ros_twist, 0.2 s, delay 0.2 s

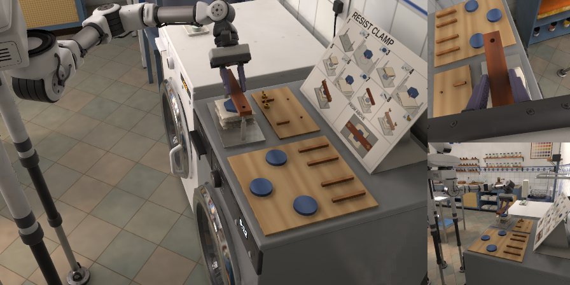R 746 -67 130, -6 -69 -72, -100 10 0, 33. Base. Camera 352 -1051 848, 24 72 -65, 94 -33 -2

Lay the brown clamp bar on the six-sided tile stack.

twist: {linear: {x: 0.001, y: 0.001, z: -0.027}, angular: {x: 0.00, y: 0.00, z: 0.00}}
gripper: {position: 0.020}
cmd_vel: {linear: {x: 0.000, y: 0.000}, angular: {z: 0.00}}
